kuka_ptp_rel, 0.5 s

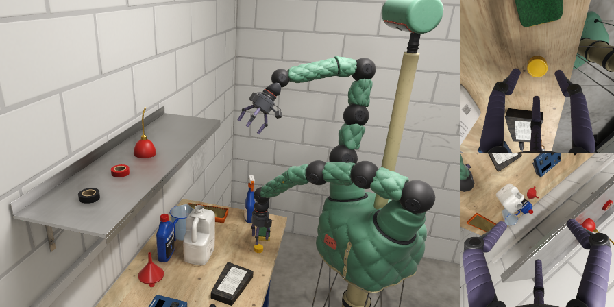R joints 25 -24 -3 121 -3 44 11, 378 -410 673, 59 -3 -81, 54 75 37, 102. L joints -63 99 13 41 -13 46 145, 279 -415 75, 0 0 -100, -95 31 0, 66. Torso joints 545. Camera 1197 903 1230, -45 -80 -40, -88 48 3

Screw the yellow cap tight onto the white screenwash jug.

R: PTP_REL {A1 0.04, A2 0.03, A3 0.00, A4 -0.03, A5 0.04, A6 0.00, A7 -0.05}
L: PTP_REL {A1 0.12, A2 4.21, A3 -1.28, A4 -3.19, A5 0.00, A6 0.25, A7 -0.16}
